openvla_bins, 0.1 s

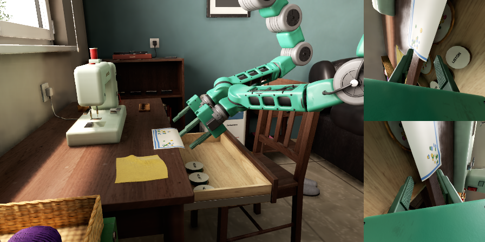R -13 22 1055, -77 63 6, -62 -72 -30, 54. L 13 71 887, -77 63 6, 62 73 30, 50. Base. Camera 436, -2 -96 -28

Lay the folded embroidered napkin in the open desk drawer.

124 131 128 128 127 129 116 124 131 128 128 128 129 116 128 128 128
